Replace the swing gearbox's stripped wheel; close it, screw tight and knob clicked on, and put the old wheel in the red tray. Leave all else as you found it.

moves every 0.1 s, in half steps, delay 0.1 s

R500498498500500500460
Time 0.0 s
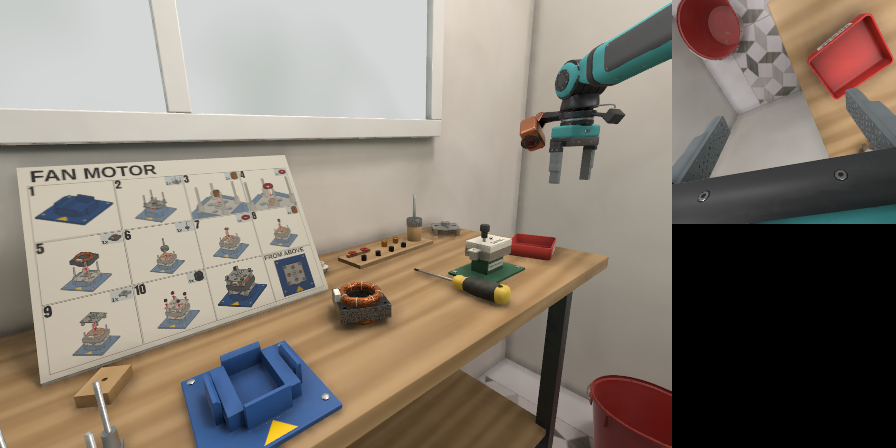C513 R643523440500600500409500459110

R485498487500498500460
R460500471500498500460
R431502452500496500464
R410506438500494500500
R400508432500492500500
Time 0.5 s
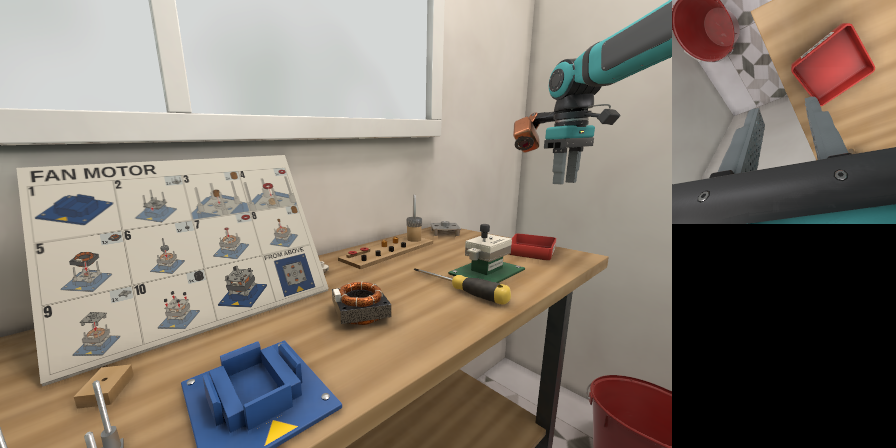C513 R635524434500600500409500458040

R394506427500492500500
R392506427500492502500
R392508427500492502500
R394508427500492502500
R394508427500492502500
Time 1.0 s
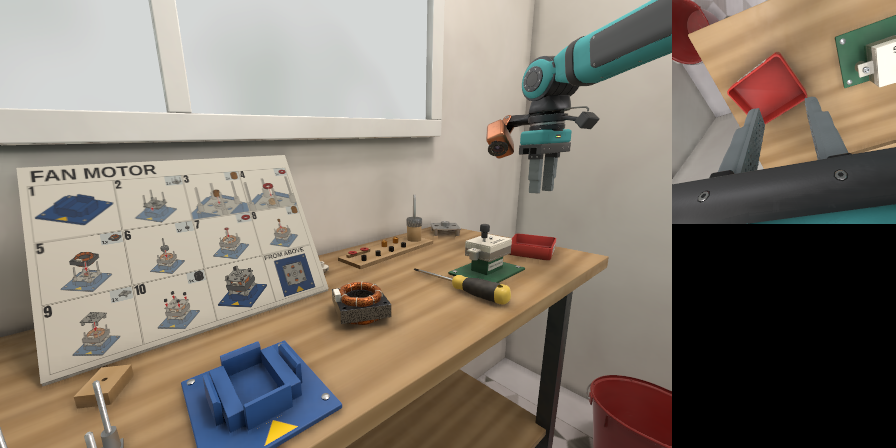C513 R611526419501600500412501452040

R392506427500492502500
R392508427500492502500
R394508427500492502500
R398508430500492502500
R410506438
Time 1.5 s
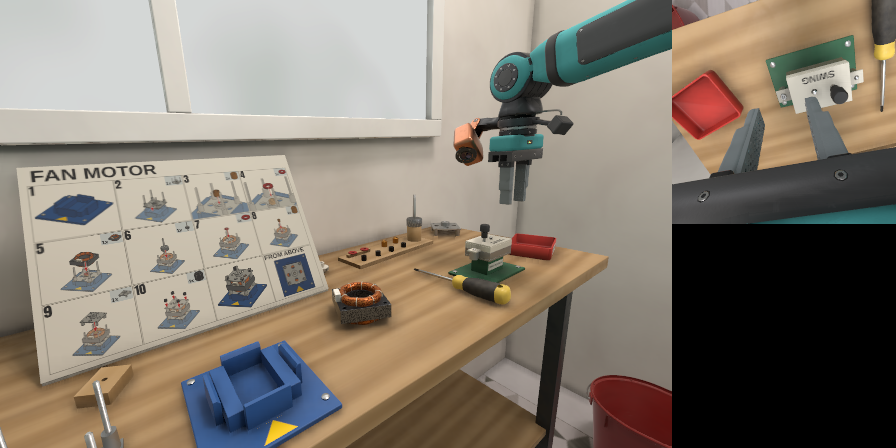C513 R586528403501600501415501447040

R425504449498494502500
R450502465
R475500480
hold
hold
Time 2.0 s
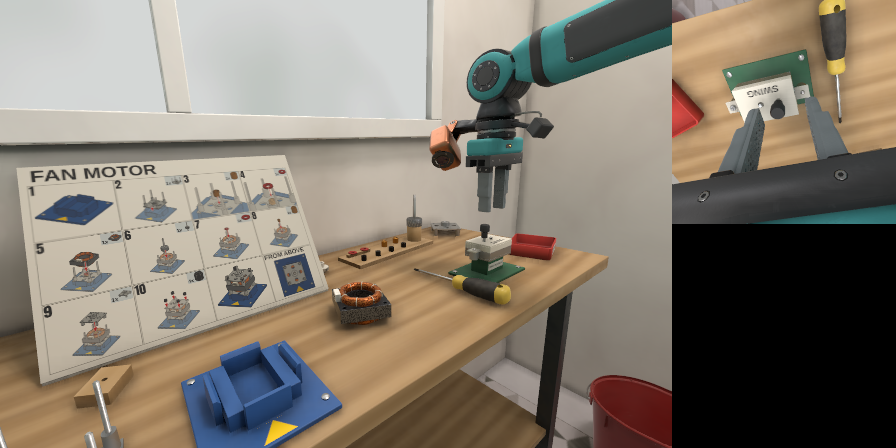C513 R573529394501600500417501444040

hold
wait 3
R502496498
hold
hold
R500498498
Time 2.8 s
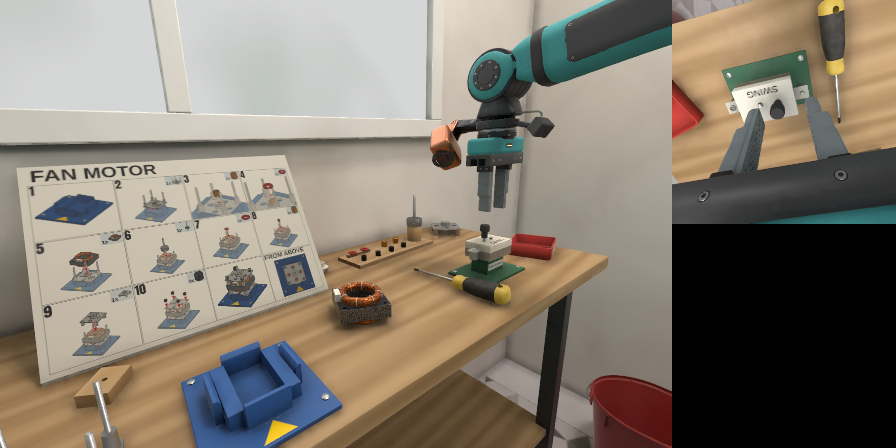C513 R573529394500600500417500444040

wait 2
R502506506
R501520520
R500538530
R498548530
R501550518
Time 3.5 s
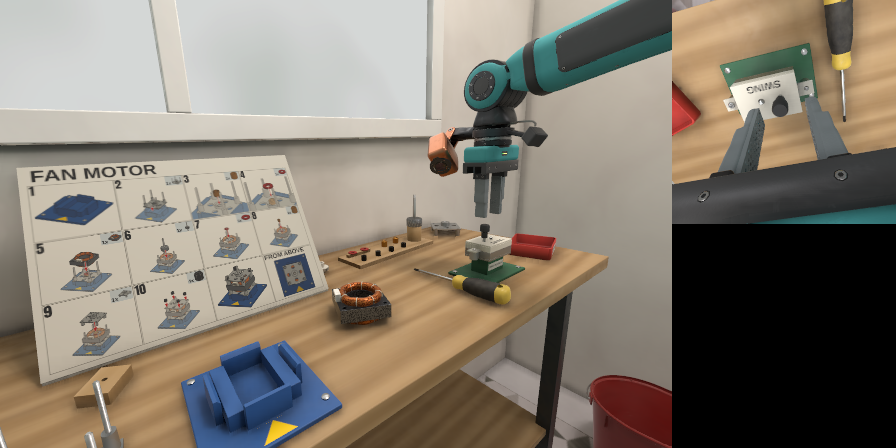C513 R573534398500600499417500444040

R502546508
R502534500
R500518498
R500504498
hold
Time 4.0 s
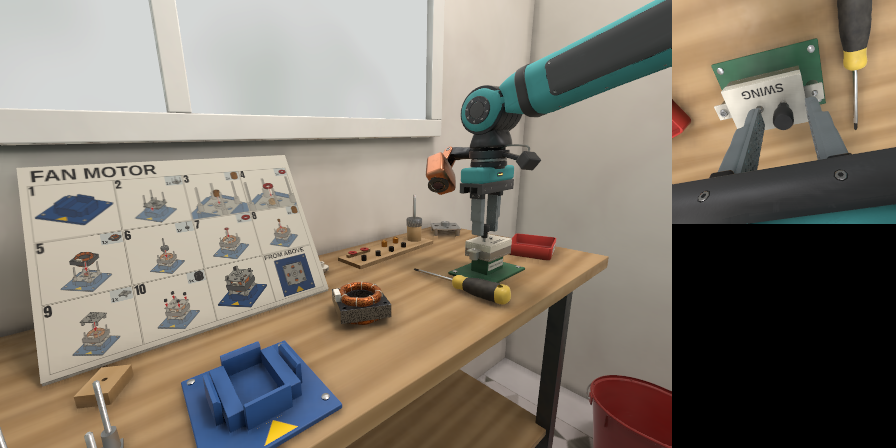C513 R573542400500600500417500444040

R500498500502500500460
hold
hold
R502498498
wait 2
R500498498500500500500
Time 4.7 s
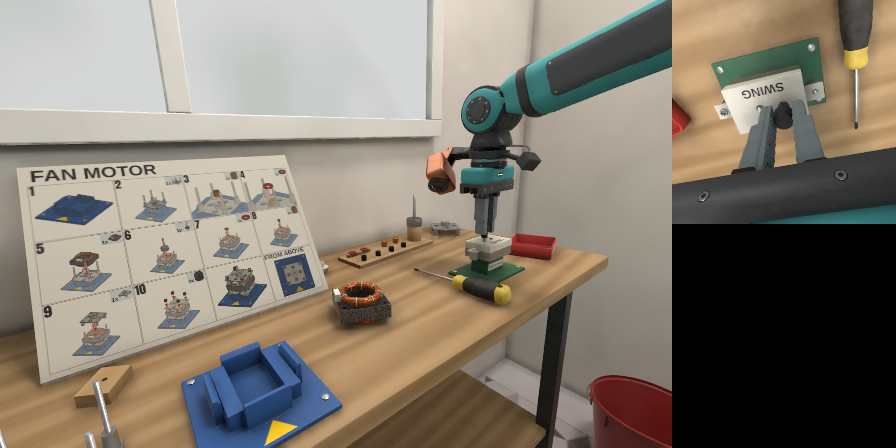C513 R573542400500600500417500444017

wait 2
R500474496
R502454492
R510444469
R518458439
R526486409
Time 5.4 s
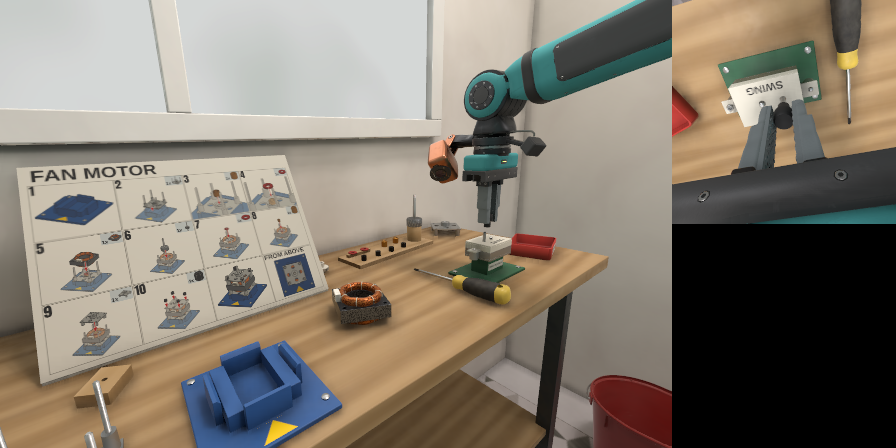C513 R574535397500600500417500444017

R530514398
R525556413
R517590443
R506610472
R503610488
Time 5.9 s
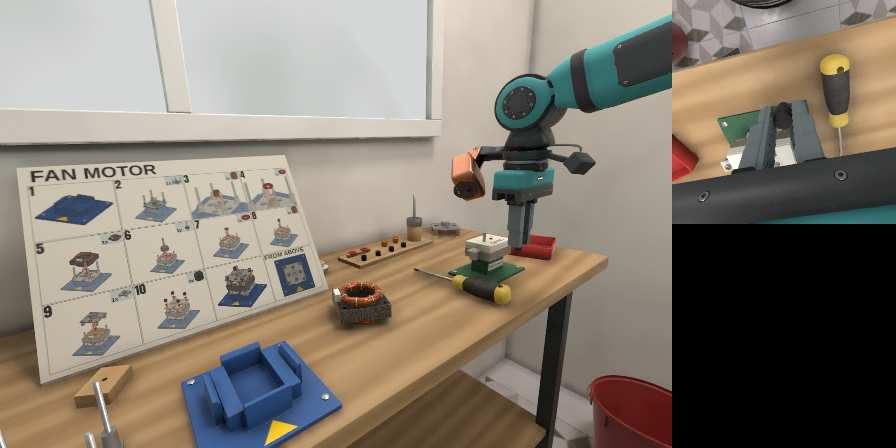C513 R579545379500600500417500444017

R500588496
R502564498
R502534498
hold
hold
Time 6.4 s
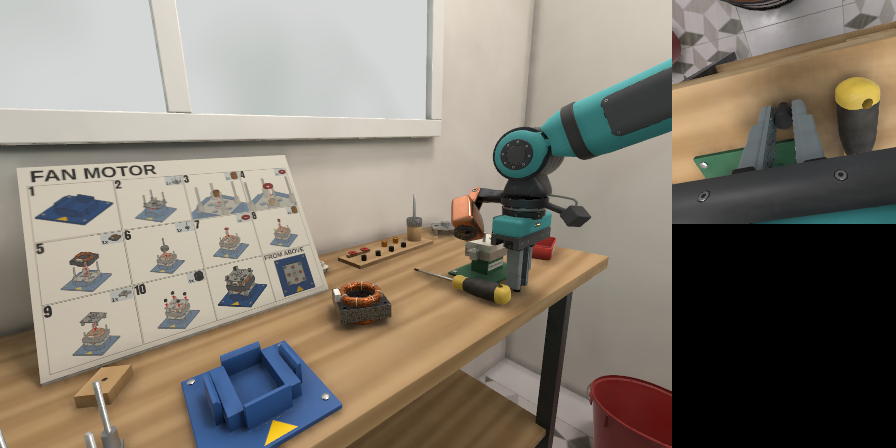C513 R579562378500600500417500444017

hold
R500498500500500500519
hold
hold
hold
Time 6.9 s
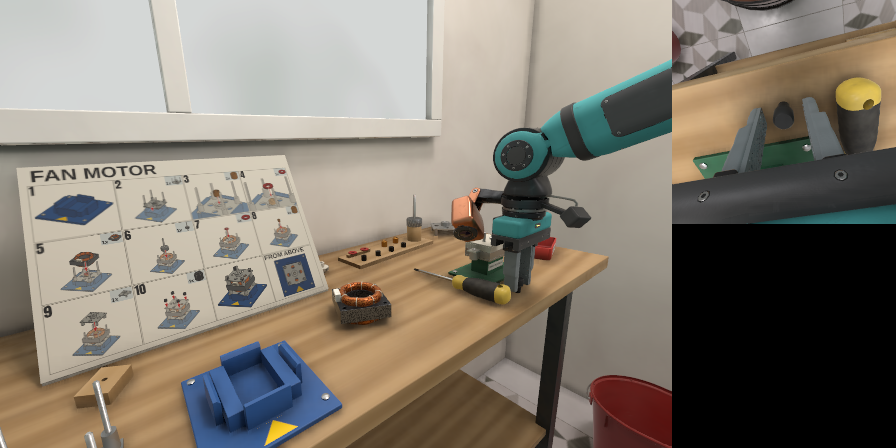C513 R579562378500600500417500444036

R500494498
R500472498
R500446496502500502500
R493420490508500506500
R483412477515500511510
R466430458529500520500
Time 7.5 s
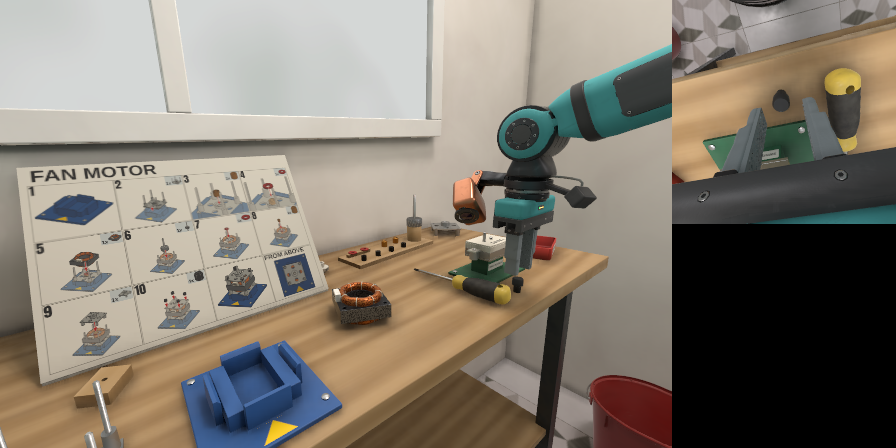C513 R578552377498600503417500444037

R455456443540500529500
R453484441542500531500
R461500452534500526500
R476508470521500517500
hold
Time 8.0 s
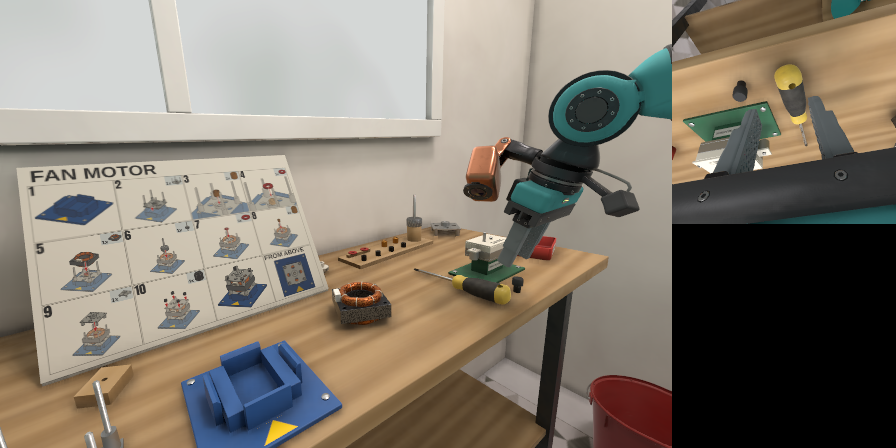C513 R569545366480593530417500444046

R496502496
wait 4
R500500500
hold
R500500500
hold
hold
R494522508502500498500
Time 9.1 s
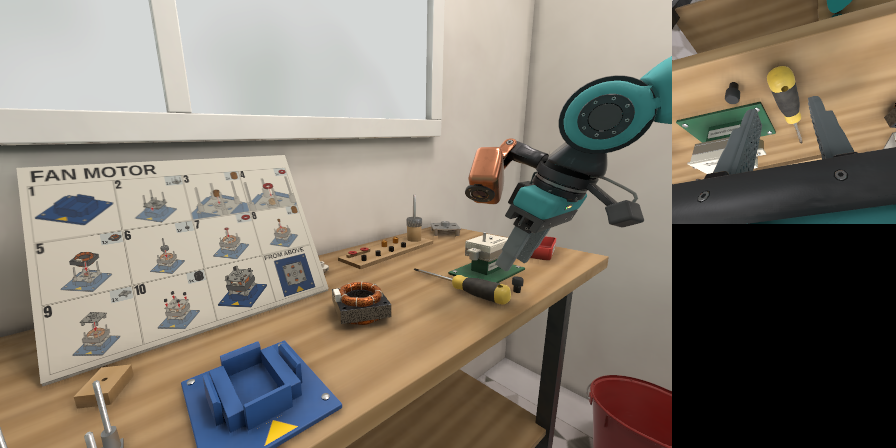C513 R568546366478592532417499444046

R489546515
R485566523
R483570523
R485564521
R487554517
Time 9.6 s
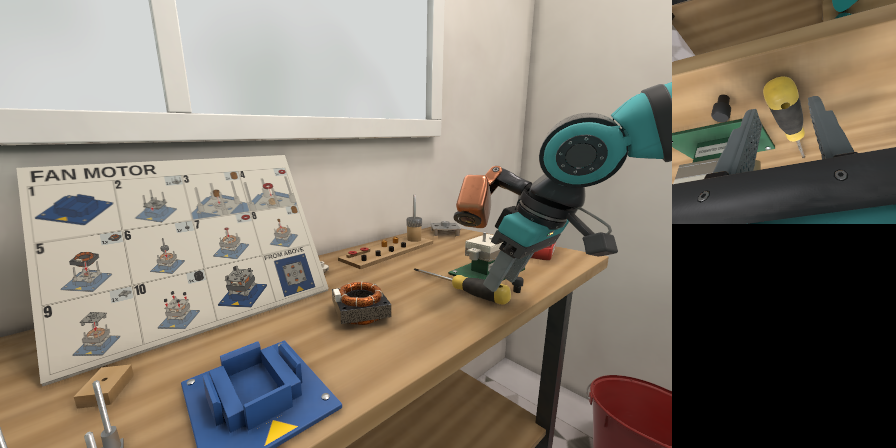C513 R565557370479592532417500444046

R493530512
R498512504
hold
R500498498
R500498498500500500460
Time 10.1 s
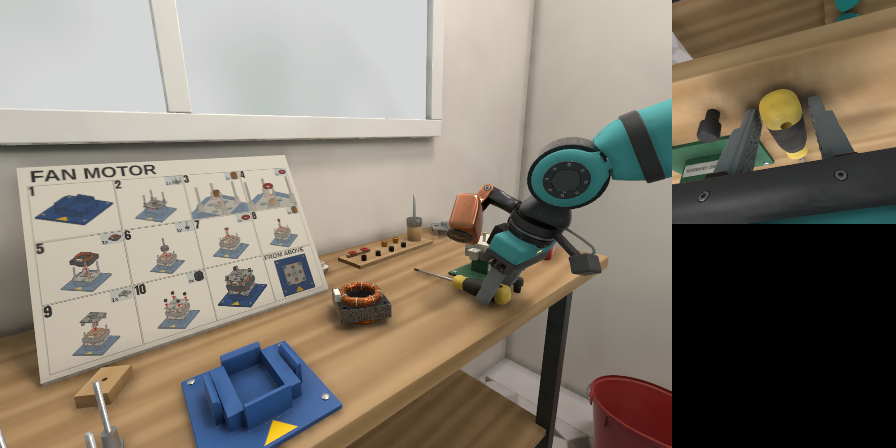C513 R564563372479592533417500444046

R500498498500500500460
R500498498500500500460
R500498500500500500490
R500498500500498500490
R500498500500498500490
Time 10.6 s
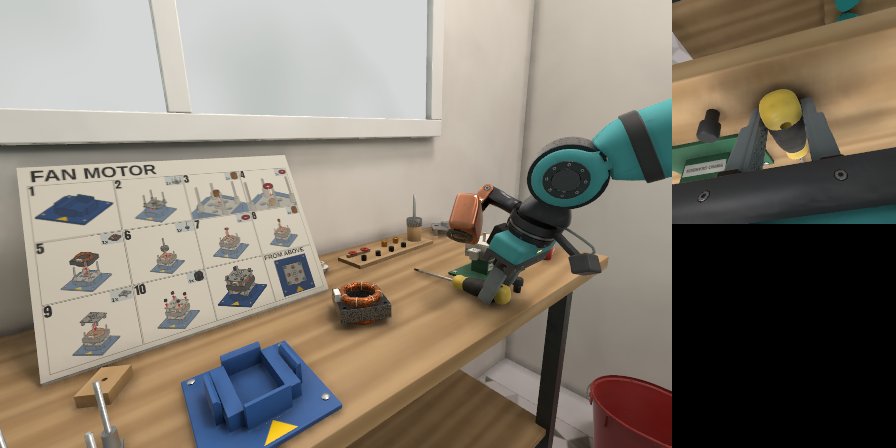C513 R564563372479592532417500444032

hold
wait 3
R500470498500502500506
R500438500498504500500
R504404508492514496500
R507390520483526491500
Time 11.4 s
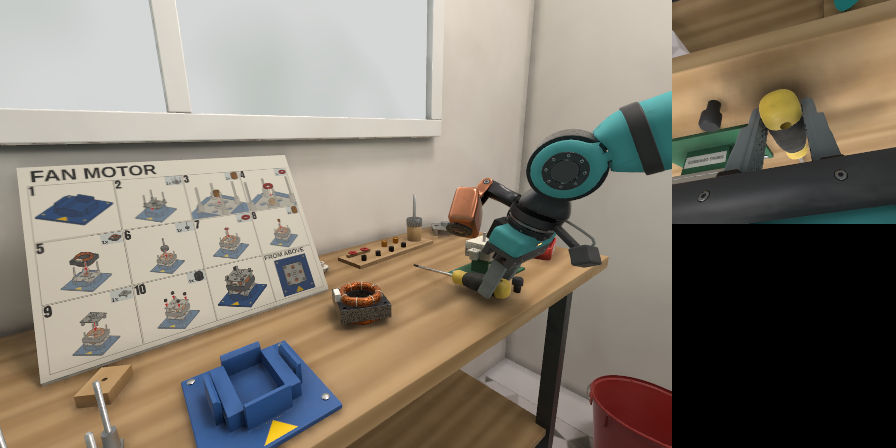C513 R564559372479592532417500444033

R510394537469544484500
R509404547459556481500
R509416551451564483500
R507420551449566487500
R505424550446566493500
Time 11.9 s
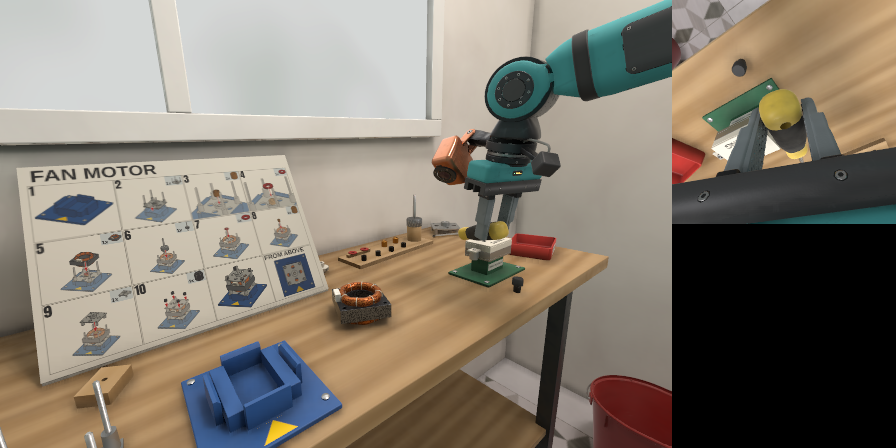C513 R566536380496599512403499475033

R503428550446566497500
R499434550448566505500
R499442550447566509500
R495450552449566515500
R493458554451566521500
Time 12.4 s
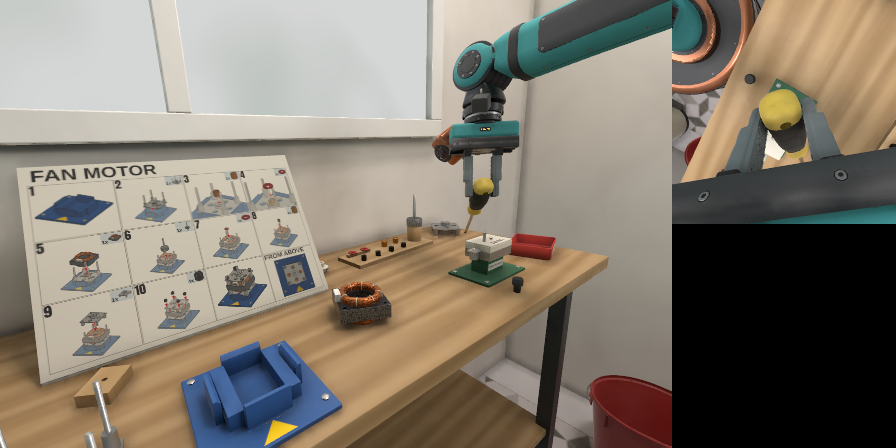C513 R566520391491596472404499528033

R491466556454566527500
R492474558458566532500
R490482562462566536500
R490486564466566540500
R490488568469568544500
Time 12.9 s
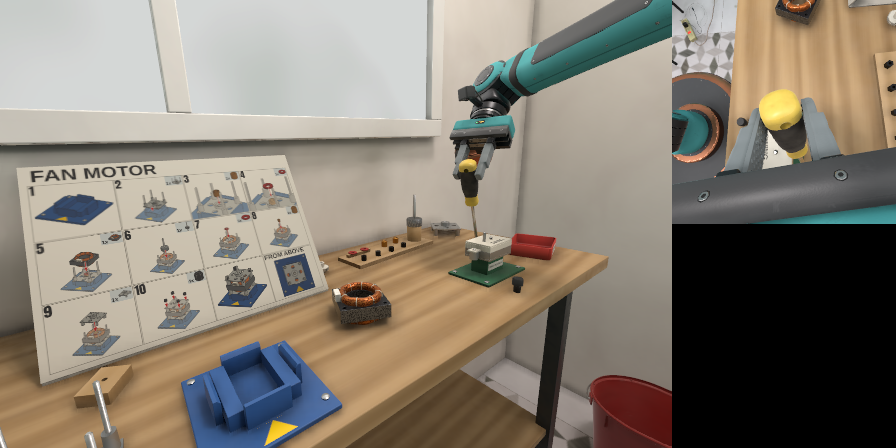C513 R564513405452575455432500573033

R490494568475566545500
R492518558484554539500
R495542542490542529500
R497552524495524518500
R500548508500510504500
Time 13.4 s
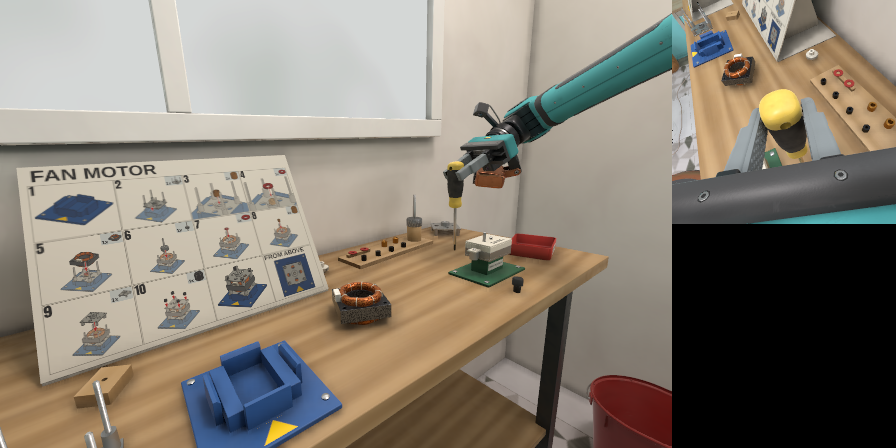C513 R562515419415546475471500596033

R500534498505502484500
R500518496508500468500
R500514496511500459506
R500514498511500457500
R502514498511500457500
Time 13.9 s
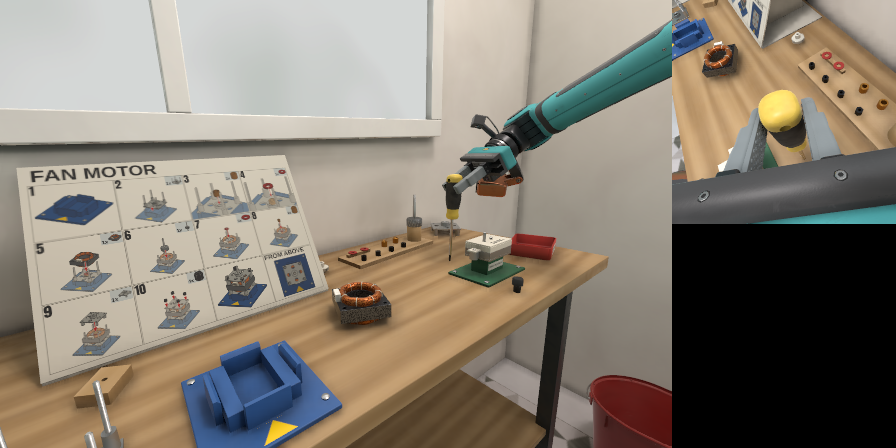C513 R562522420420556480476500597033

R504512498511500455500
R504512498513500455500
R504510498513500455506
R504510498511500455500
R504508498511500455500
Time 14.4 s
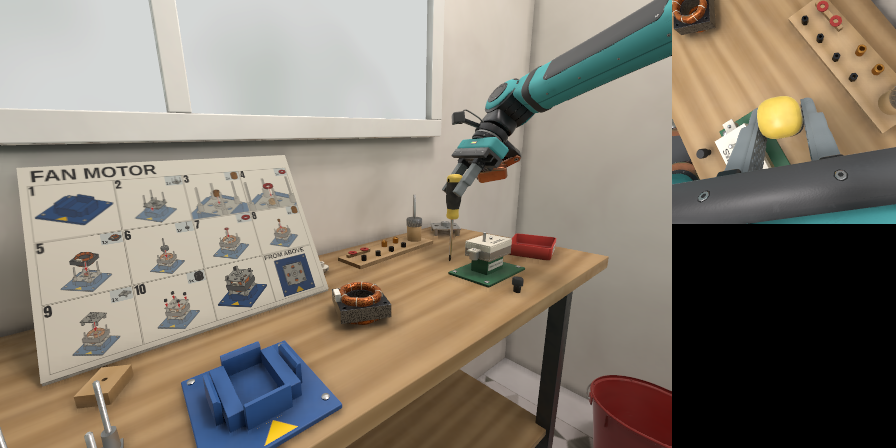C513 R563524420443581487476499597032

R506508498509500454500
R506508498509500454500
R508508498509500454500
R508508498511498455500
R508510496511498455500
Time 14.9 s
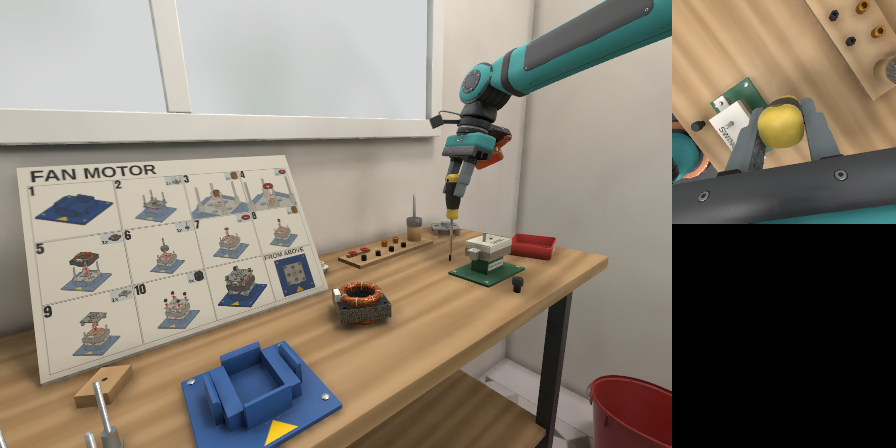C513 R564525421473596494477499597032

R508508496509500456500
R506508498506500468500
hold
hold
hold
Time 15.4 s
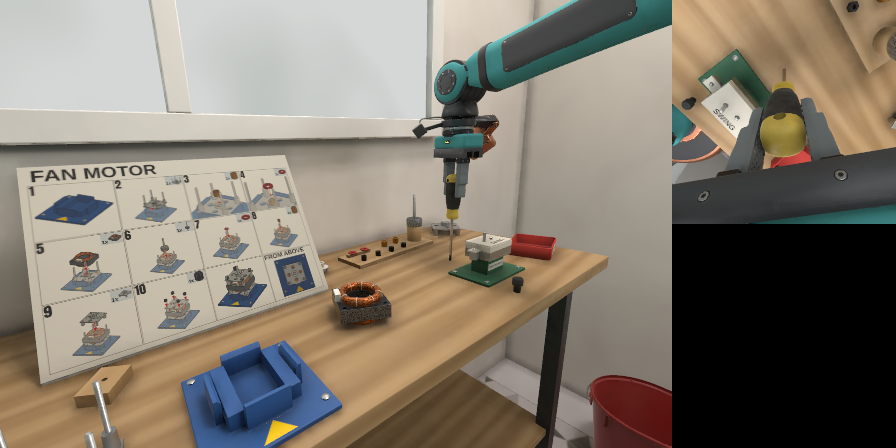C513 R565526421498600501476499597032

hold
R502480498498500498490
R502452496
R504418494500506500500
R511400491502516500500
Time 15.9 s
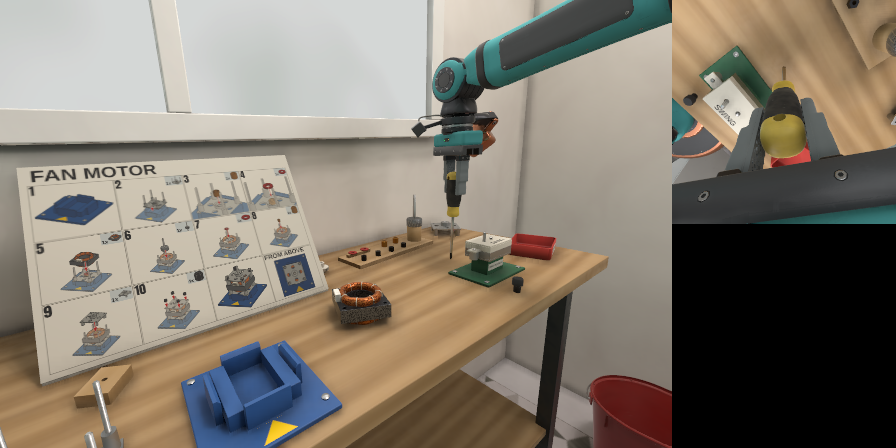C513 R565523421500600500476500597032

R531402482500544500500
R550420475500572500500
R564450466500594500500
R570474462500602500500
R568494462498602500500
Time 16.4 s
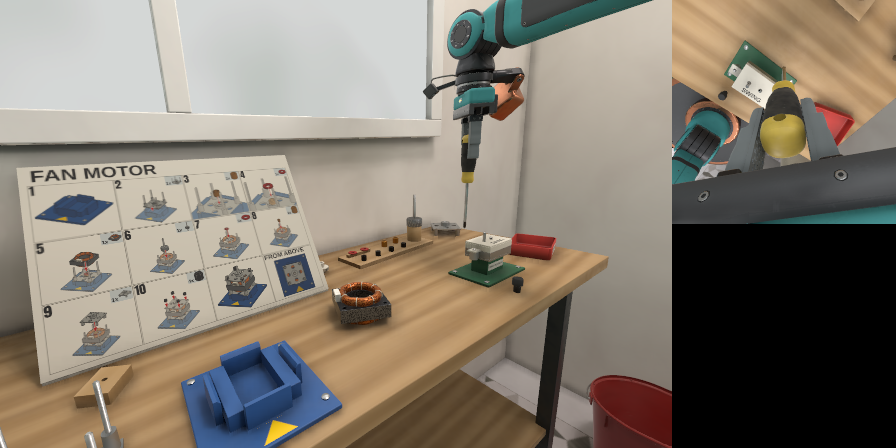C513 R573504417500600501516500599032

R566502466498598500500
R554510471500582498500
R541516478500560498500
R523514485500534500500
hold
